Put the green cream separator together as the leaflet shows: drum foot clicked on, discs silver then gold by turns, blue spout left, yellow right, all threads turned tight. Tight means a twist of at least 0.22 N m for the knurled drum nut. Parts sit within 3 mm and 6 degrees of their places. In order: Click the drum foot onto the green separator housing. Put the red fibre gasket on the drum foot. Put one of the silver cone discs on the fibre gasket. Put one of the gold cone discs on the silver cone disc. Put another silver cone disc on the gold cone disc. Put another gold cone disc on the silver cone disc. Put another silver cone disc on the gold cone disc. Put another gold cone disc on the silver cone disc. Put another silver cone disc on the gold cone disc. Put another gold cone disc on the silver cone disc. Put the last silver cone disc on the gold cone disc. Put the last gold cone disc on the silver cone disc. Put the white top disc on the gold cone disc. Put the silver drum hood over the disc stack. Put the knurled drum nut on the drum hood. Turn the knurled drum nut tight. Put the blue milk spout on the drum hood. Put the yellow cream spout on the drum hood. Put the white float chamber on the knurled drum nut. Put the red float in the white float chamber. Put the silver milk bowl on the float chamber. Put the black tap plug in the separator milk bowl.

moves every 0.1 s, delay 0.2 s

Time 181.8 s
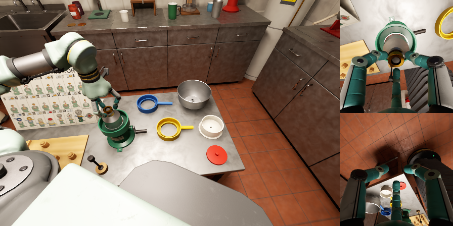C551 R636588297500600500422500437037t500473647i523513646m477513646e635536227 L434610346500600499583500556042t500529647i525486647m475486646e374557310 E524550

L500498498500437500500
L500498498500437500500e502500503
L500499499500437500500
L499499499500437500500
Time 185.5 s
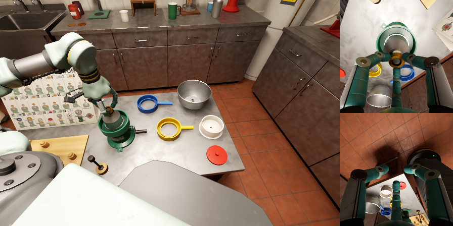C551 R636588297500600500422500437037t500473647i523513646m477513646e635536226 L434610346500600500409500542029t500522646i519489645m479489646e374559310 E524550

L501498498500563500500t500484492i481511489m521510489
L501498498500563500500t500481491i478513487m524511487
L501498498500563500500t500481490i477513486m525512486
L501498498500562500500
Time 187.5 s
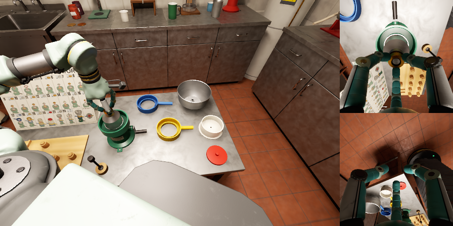C551 R636588297500600500422500437037t500473647i523513646m477513646e635536226 L434611346500600500538500407028t500522645i519489646m480488646e374557310 E524550

L500498498500542500500
L500498498500525500500t500488495i483510491m517510491
hold
hold
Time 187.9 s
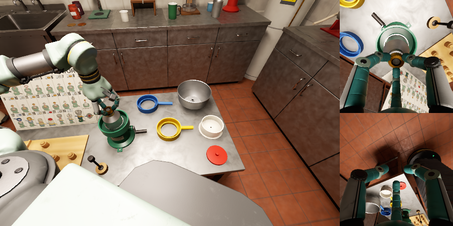C551 R636588297500600500422500437037t500473647i523513646m477513646e635536226 L434611346500600500476500403028t500522645i519489646m480488646e374556310 E524550

Lt500487494i482511490m519510490
Lt500485493i480512488m521511488
Lt500488494i484510491m517509491
L500498498500499500500t500496499i494503498m506503498
L500498498500497500500t500501500i501500500m499500500
L500498498500496500500t500502500i502499500m498499500
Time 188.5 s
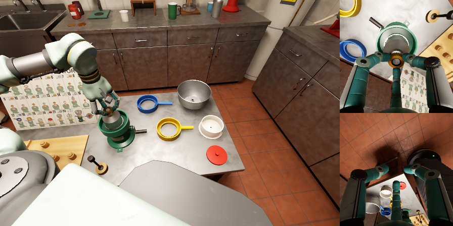C551 R636588297500600500422500437037t500473647i523513646m477513646e635536226 L434611346500600500472500404029t500522645i519489646m479488646e374556310 E524550

L499498499500493500500t500503500i503499500m498499500
L499499499500484500500t500503500i502499500m498499500
L499499499500473500500
L500499499500458500500t500502500i502499500e501499503
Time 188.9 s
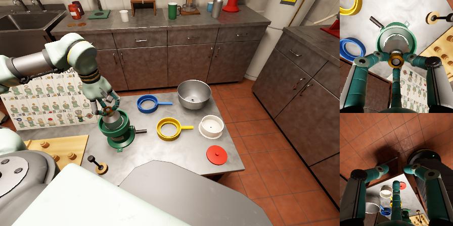C551 R636588297500600500422500437037t500473647i523513646m477513646e635536227 L434610346500600500481500402036t500525646i522487646m476486646e374556310 E524550

L500499499500447500500t500502500i502499500
L500498499500440500500
L500499499500438500500i501499500
L500498499500437500500t500501500i501499500
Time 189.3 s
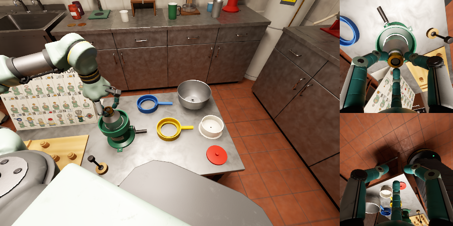C551 R636588297500600500422500437037t500473647i523513646m477513646e635536227 L434610346500600500531500405039t500528646i524486646m475486646e374556310 E524550

L500498499500437500500t500501501m499499500
L500499499500437500500t500501501
L500499499500438500500
L499499499500438500500
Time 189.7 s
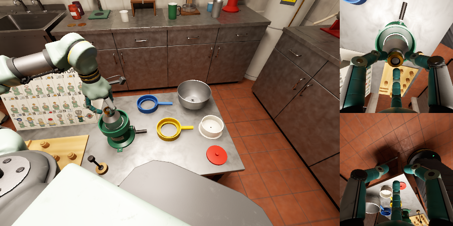C551 R636588297500600500422500437037t500473647i523513646m477513646e635536227 L434610346500600500589500454041t500529646i525485646m475486646e374557310 E524550

L499498499500437500500
L499498499500437500500
L500499499500437500500
L500499499500438500500
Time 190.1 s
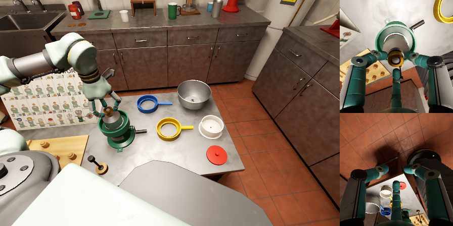C551 R636588297500600500422500437037t500473647i523513646m477513646e635536227 L434610346500600500592500539042t500529647i525485646m474485646e374558310 E524550

L500499499500437500500
L500498499500437500500e501499503
L500499499500437500500
L500498499500438500500
